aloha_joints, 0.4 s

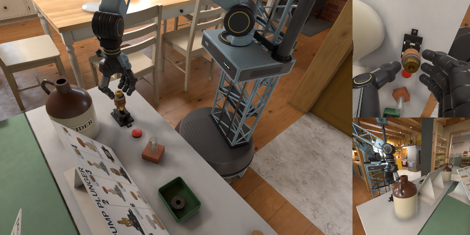R joints 38 54 66 113 -61 58 -148, 650 101 163, 0 -1 -100, -89 -45 0, 41, tips 0 -33 176, 30 30 178, 0 31 178, -30 30 178. Torso joints 486. Camera 710 849 767, -29 -63 -72, -94 34 7
[0.659, 0.936, 1.155, 1.976, -1.061, 1.013, -2.578, 0.27, 0.000, -0.033, 0.176, 0.030, 0.030, 0.178, 0.000, 0.031, 0.178, -0.030, 0.030, 0.178, 0.486]

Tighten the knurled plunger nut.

[0.659, 0.936, 1.154, 1.977, -1.061, 1.011, -2.572, 0.19, 0.000, -0.026, 0.176, 0.030, 0.025, 0.178, 0.000, 0.025, 0.178, -0.030, 0.025, 0.178, 0.486]
